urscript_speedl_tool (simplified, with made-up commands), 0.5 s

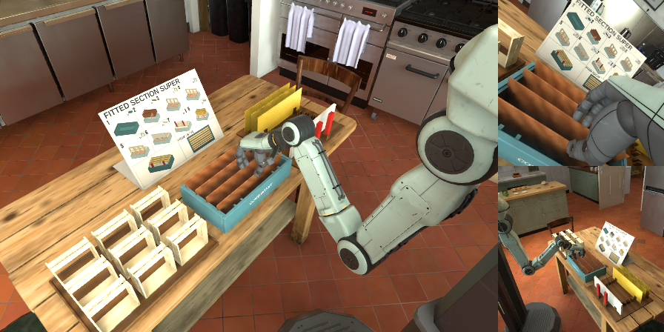R 23 729 754, -6 100 6, -74 -9 66, 34, tips 19 30 149, 31 83 150, 8 83 150, -13 49 80. Base. Camera 871, 2 69 72, 100 -2 0

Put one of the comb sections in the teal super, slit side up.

speedl(in_tool([0.197, 0.106, -0.023, 0.05, 0.01, -0.03]), a=5)
rq_move(156)
set_thumb([0.000, -0.002, 0.000])
set_index([0.000, 0.002, 0.000])
set_middle([0.000, 0.002, 0.000])
set_ring([0.000, 0.000, 0.000])
set_base([0.000, 0.000, 0.000])
